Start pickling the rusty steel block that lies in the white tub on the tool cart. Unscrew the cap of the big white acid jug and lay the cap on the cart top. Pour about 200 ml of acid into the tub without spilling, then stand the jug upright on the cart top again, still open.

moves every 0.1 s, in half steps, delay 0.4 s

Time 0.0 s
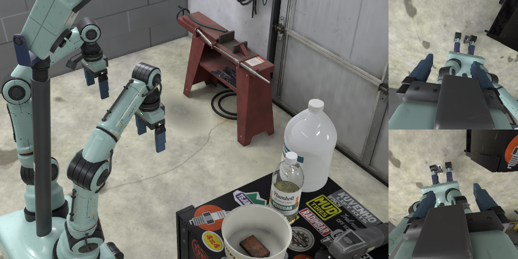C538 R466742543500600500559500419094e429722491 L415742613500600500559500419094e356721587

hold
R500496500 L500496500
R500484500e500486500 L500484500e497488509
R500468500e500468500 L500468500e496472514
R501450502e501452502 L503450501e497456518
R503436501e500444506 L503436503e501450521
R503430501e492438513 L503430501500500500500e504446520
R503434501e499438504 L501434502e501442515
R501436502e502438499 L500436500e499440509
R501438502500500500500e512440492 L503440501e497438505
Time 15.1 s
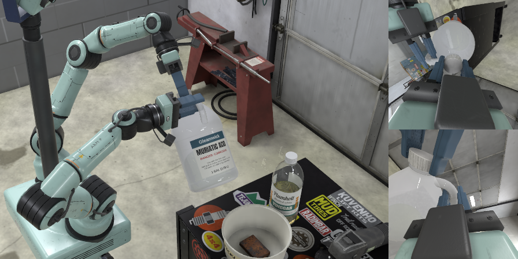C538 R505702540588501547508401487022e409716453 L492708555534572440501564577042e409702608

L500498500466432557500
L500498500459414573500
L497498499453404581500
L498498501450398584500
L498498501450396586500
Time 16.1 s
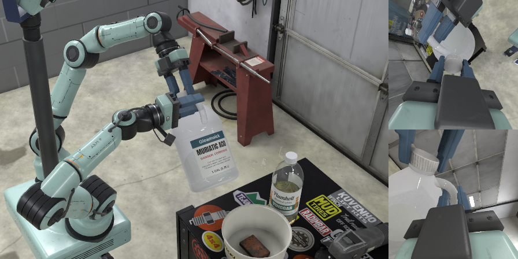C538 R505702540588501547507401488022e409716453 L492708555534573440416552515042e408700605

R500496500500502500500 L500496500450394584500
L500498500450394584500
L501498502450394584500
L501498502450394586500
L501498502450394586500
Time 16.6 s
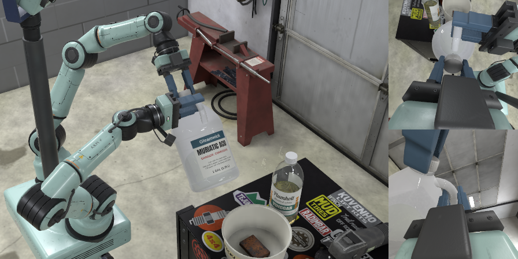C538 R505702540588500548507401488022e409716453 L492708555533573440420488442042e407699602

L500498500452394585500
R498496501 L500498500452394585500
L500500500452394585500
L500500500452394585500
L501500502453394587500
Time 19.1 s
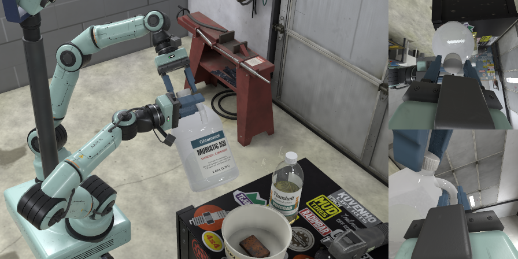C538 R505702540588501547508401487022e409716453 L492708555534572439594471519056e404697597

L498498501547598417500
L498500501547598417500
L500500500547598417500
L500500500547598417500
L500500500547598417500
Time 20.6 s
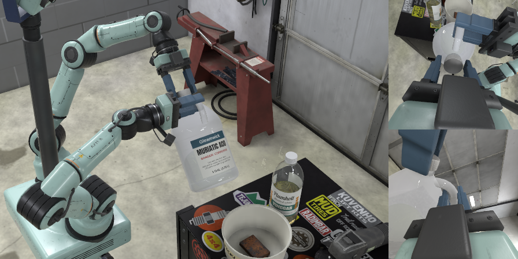C538 R505702540588501547508401487022e409716453 L492708555534572439408511461056e407700604

L498500501545596418500
L498500501540586428500
L498500501533570441500
L498500501521546462500
L498500501512524479500
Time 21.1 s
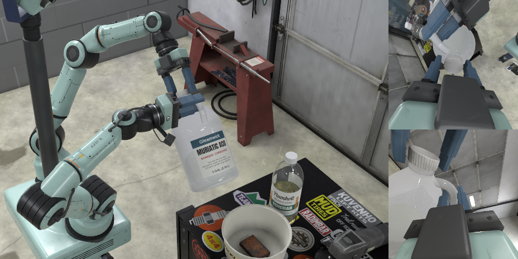C538 R505702540588501547508401487022e409716453 L492708555534572439430563535056e408701607

hold
L500500500501502497460
L500500500500500500460
L500500500500500500460
L500500500500500500490
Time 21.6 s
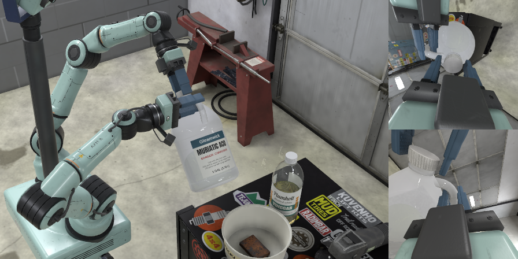C538 R505702540588501547508401487022e409716453 L492708555534572439473569567056e409702608

L498500501499496503490
L498500501492482515490
L498498501483464531500
L498498501472440549500
L498498501462424565500
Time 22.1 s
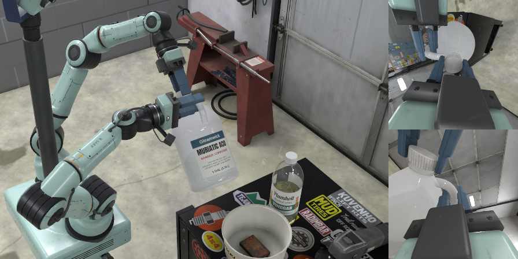C538 R505702540588501547508401487022e409716454 L492708555534572439473569567042e409702608

L498498501459412573500
L498498501456408578500
L498498501454408578500
L500498500454406578500
L500498500454406578500
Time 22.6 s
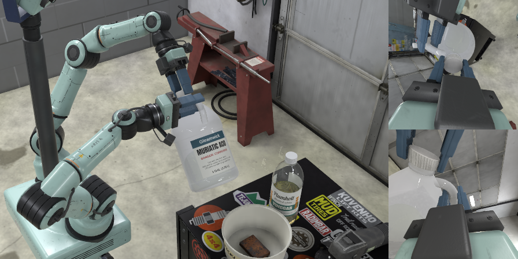C538 R505702540588501547508401487022e409716454 L492708555534572440435565540042e408701606

L500496500454406578500
L498496501454406578500
L498496501454406578500
L498496501454406578500
L500496500453406576500
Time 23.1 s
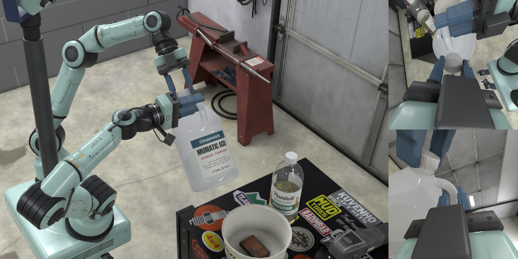C538 R505702540589501547507401487022e409716454 L492708555534572440407519470042e407699604

L500496500453406576500
R498498501 L501496502455408576500
L501498502459416568500
L501496502466430555500
L497496503478454537500
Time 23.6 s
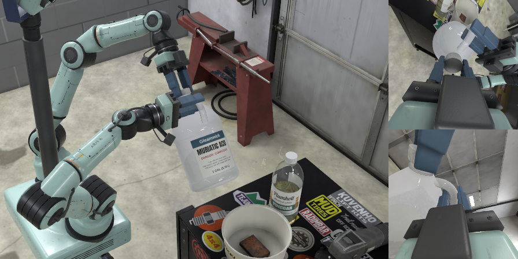C538 R505701540588501547507401487022e409716453 L492707555533573440451459423042e406698602

L496492506
hold
hold
hold
hold
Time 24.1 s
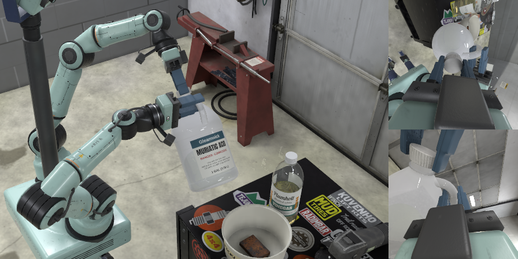C538 R505702540588501547508401487022e409716453 L492707556534572440513433427042e405698600

L492490509
L490480520
R498492494494502496500 L492470534501502497500
R496486487492504494500 L504472545505504496500
R496478476489510493500 L524490542509506495500
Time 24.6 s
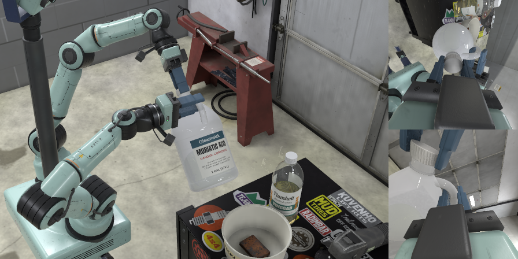C538 R505702540588501547508401487022e409716453 L492706556534572440515432428042e405698600

R494470464486512490500 L545512534513508494500
R493462452483518487500 L554532512514510491500
R491456442479522486500 L559544493516510491500
R491456434475526487500 L556552473518512490500
R491458427473528488500 L554560459519512487500
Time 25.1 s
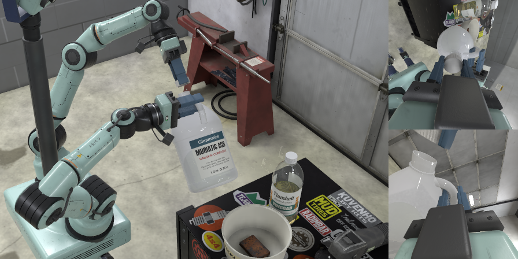C538 R504700537590502544507401490022e406716454 L493702563534573441512434425042e411701600

R494464424471528488500e474508504 L555572444521514487500
R496474423471530488500e474508504 L558582433525514486500
R500484422470530491500 L559588424527516485500e529512453
R505494420470532493500 L557590418526518483500e529514448
R513504418471532495500 L554590415526518483500e529516446
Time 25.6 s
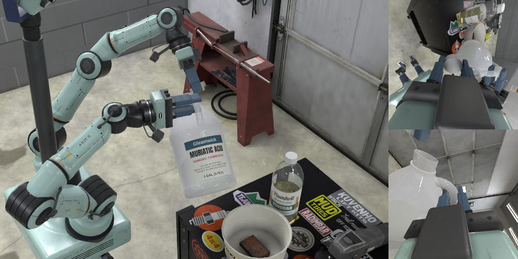C538 R503693525596501528501400502023e400717455 L504712560535577447502443418042e420705595

R521512415469532495500 L552592416526518483500
R528522411472532497500 L547592413526518483500
R535526407470532499500 L545592412526518483509
R545526401469532502500 L543594412526518483500
R556526400470532504500 L541596413527518485500
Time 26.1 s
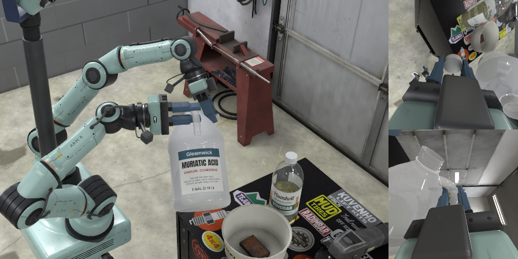C538 R504691508600500506499402520023e394718457 L516730544538582457486460410042e427709584

R563526397472530505500 L537598414529518484500
R566526399472530505500 L533598415527516485500
R568524400470528506500 L528594424524516484500
R569524402471528507500 L522588434522514484500
R568524406473526509500 L514576453517512488500
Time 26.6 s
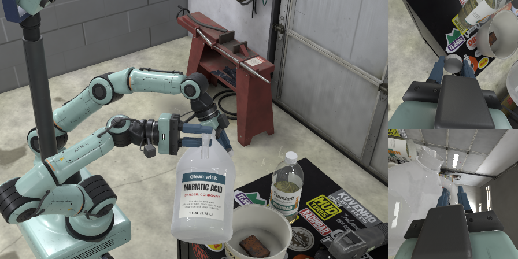C538 R513697489599499485505407535023e394716460 L525749526542585468470479407043e433717571

R567526411473526509500e559466514 L507566470
R562528419476526510500e564468515 L506552485505504496500
R556528427476526510500e563468517 L504544494
R548528436478524509500e559470521 L507532496
R545528443478520509500e555474520 L509524495500500500516
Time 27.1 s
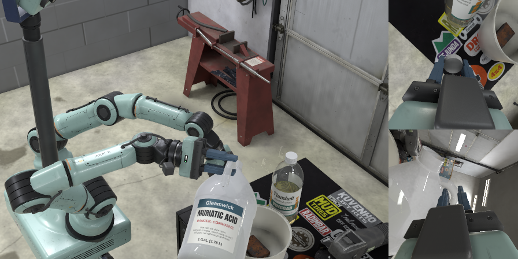C538 R527703468594499467516413546023e403710462 L531767512548585477460498408043e436724560

R539526451480518509500e550478519 L510514497
R532524458482516508500e546480519
R524518465485514507500e540482519
R520514472485512507500e533484519
R515510482487510506500e525486517
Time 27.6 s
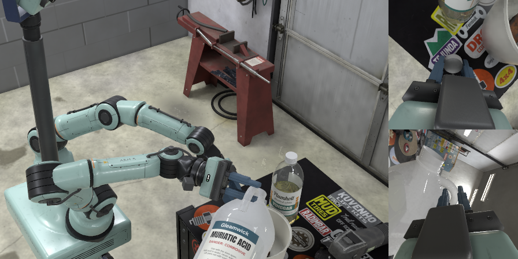C538 R538710454588499452527419552023e415705464 L532775510548585478459500409059e438727559

R511508488488506508500e519490513
R504502492489504506500e509492510 L498502501
R503498495488502508500
hold
R501496502488500508500
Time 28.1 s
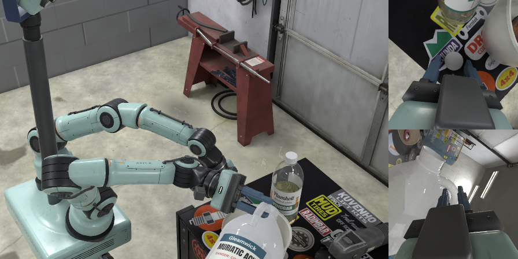C538 R543714447583499445534422552023e421703467 L533776510548585478459500409059e438728558

R499494503488500508500
hold
hold
hold
hold
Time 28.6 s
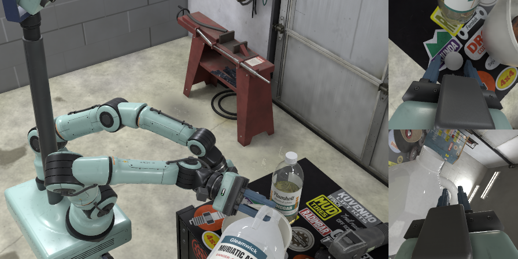C538 R544715446583500444536424553023e422702467 L533776510549585478459500409059e438727559

hold
R498496501491500505500
hold
hold
hold
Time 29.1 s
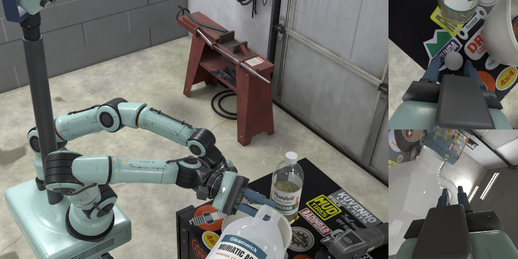C538 R544715446583501444537424554023e422702468 L533776510549585478459500409059e438727559

R501496504489500506500 L497494503
R502500506488500508500 L493484504
R504502507485500511500 L489468506
R504504507483500512500 L484456509
R507504508483500512500 L475452519500498500500
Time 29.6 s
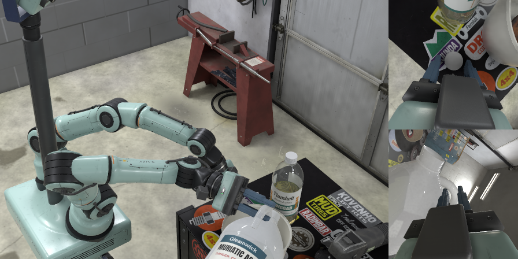C538 R543715446583501444537425554023e422702468 L533776510549585478459500409059e438727559

R507506508483500512500 L468458530501496502500
R508506510483500512500 L457470543501492502500
R506506511481500513500 L452480554501490502500
R506506511481500513500 L448488561501490502500
R505506509481500513500 L447492564501490502500
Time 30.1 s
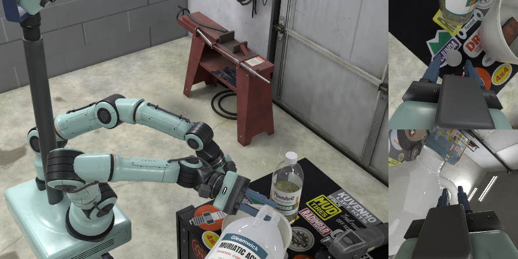C538 R545716447583502444541429558023e423701470 L530769512548585478459500409059e435721561

R506506511481500513500 L447494564501490502500
R506506511481500513500 L447494564499488503500
R506504511481500513500 L447494564501488502500
R506504511482500510500 L447496564501488502500
R506502511482500510500 L445496562501490502500
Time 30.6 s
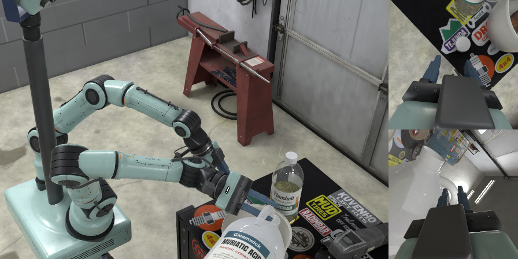C538 R546718449583503444545436562023e425699472 L520766523549585482465500406059e425708570

R505502509482500510500 L445496562501488502500
R503502510484500509500 L445496562501488502500
R502502508484500509500 L447496562501488502500
R502502506486500509500 L447498564501490502500
R502500506486500509500 L447498564499490503500
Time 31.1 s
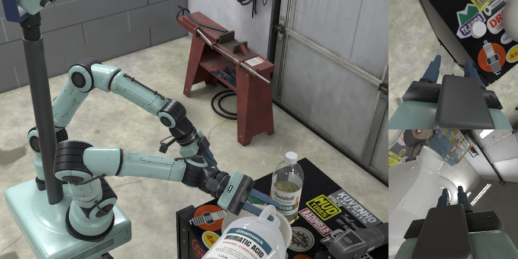C538 R548720451582503444548443567023e428698474 L510765535549586486473499404059e414700578

R502500506 L448498566499490503500
R502498506489500506500 L448498566501488502500
R501498504489500506500 L448498566501488502500
L449498563501488502500
L450498565499488504500
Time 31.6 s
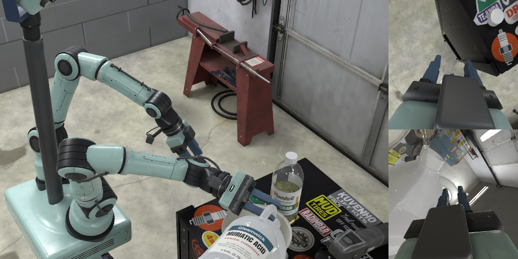C538 R548721452582504443550449570023e429698475 L499764548550586489480499402059e403694585

L450498565501490504500
L448498566501490504500
L447498564501490502500
L447496564501488502500
L447496564501488502500
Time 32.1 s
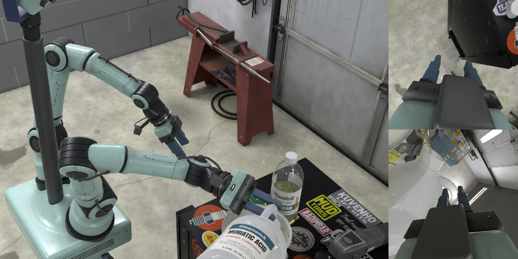C538 R549722453582504443551451571023e429697475 L489764561549587493488499401059e392691593

L447496564501488502500
L447496562501488502500
L444496560501488502500
L442496559501488502500
L442496559501488502500
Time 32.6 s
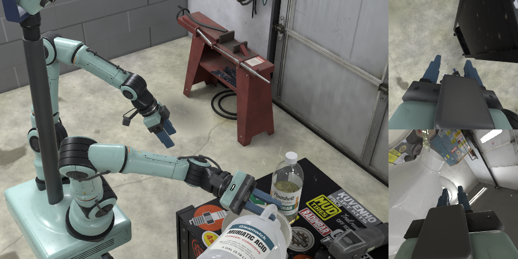C538 R549722452582503443551451571024e429697475 L478763574548588497496499400059e381691600

L443496557501488502500
L446496553501490502500
L450496548500490500500
R499496503494502502500 L460498538
L471498526500494500500
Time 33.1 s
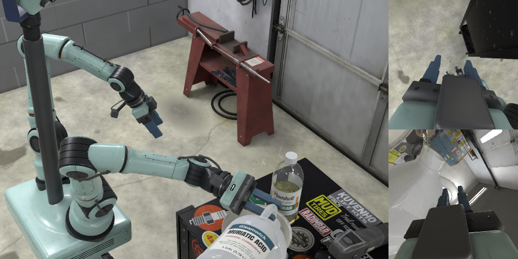C538 R549721453582503443551451571024e429697475 L467762586547588502505499400059e369692607

L482500516
hold
L497500503
hold
hold
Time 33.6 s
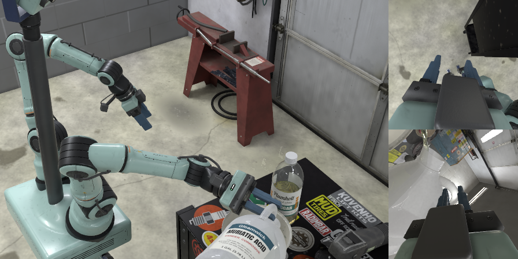C538 R549721453582503443551451570024e430697476 L459761594547588504510499401059e360695611

hold
hold
hold
hold
hold
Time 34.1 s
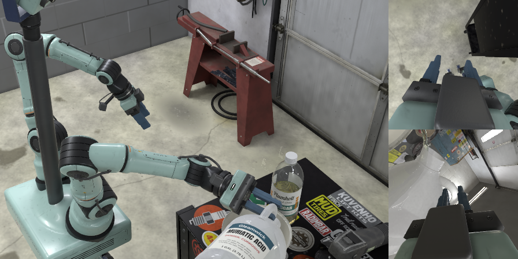C538 R549721453582503443551451571024e430697476 L458761595547588505511499401059e360695611

R497496499496500501500
R496494495498500501500
R493490492503500497500
R490486489508500493500e485510480
R489482485513500489500e480512477
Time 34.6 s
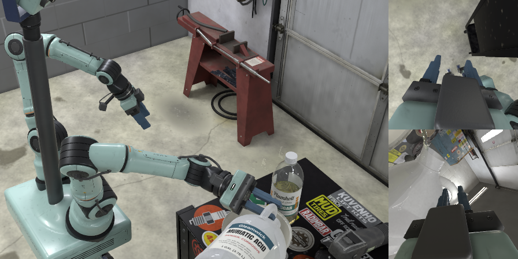C538 R549721453582503443551451571024e430697476 L458761595547588505511499401059e360695611

R486480482515500489500e477514476
R486476482517500488500e477512480 L498500501
R486476482517500486500e477510482
R489476485515498487500e480508485
R489480487513500489500
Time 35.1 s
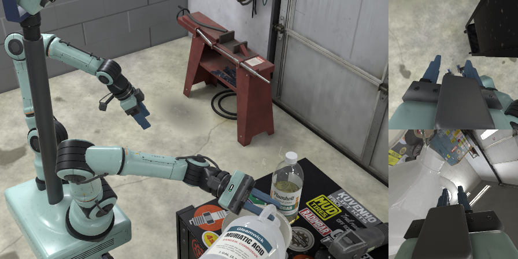C538 R547720451582503443548442566024e427699472 L458762595547588505511499401059e360695611

R492484488508500493500
R494488494503500497500
R496490495
R497494499
hold
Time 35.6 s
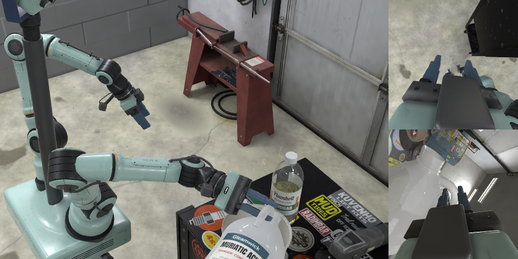C538 R545716447583504444541427555024e423701468 L458761595547588505511499401059e359695611

hold
hold
hold
R499496503
R496492508494500502500
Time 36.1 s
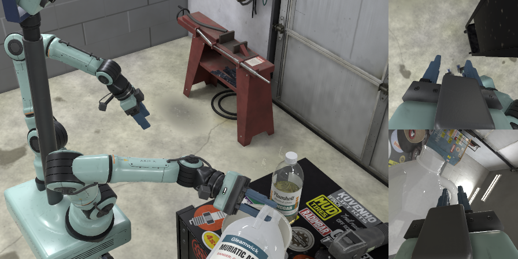C538 R544715446583504444539425553024e422702468 L458762595547588505511499401059e359695611

R494488515496502501500
R489480523498502501500
R485474532501502497500
R481466544504502494500
R476460556506502492500
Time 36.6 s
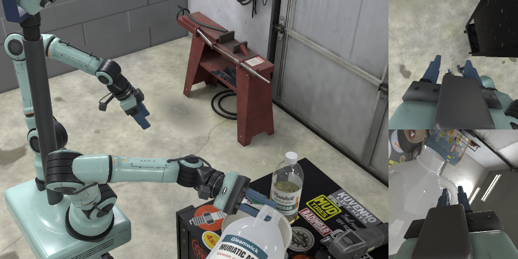C538 R544715446583504444539424553024e422702468 L458762595547588505511499401059e359695611

R470452569510504491500
R464446581511504488500
R457444592514506485500
R452444598516506484500
R450448603516506484500e511494509
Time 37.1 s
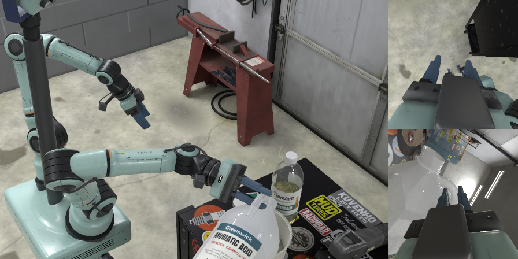C538 R541709454581504442537419546024e420701469 L458762595547588505511500401059e359695611

R446452606517506482500
R445460609518508479500
R446468610520508479500
R449476614520510477500
R456482616522508476500
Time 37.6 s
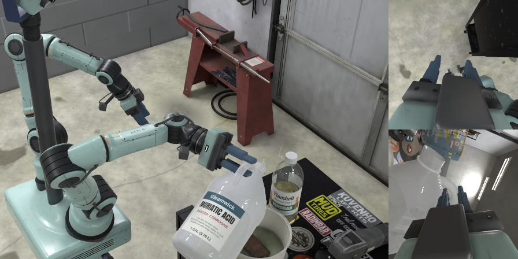C538 R531699473579504438529410531024e421700471 L458761595547588505511500401059e360695611

R467492618523508474500
R481498616526506470500
R498502610526506470500
R515504604525504469500
R533506594525502469500
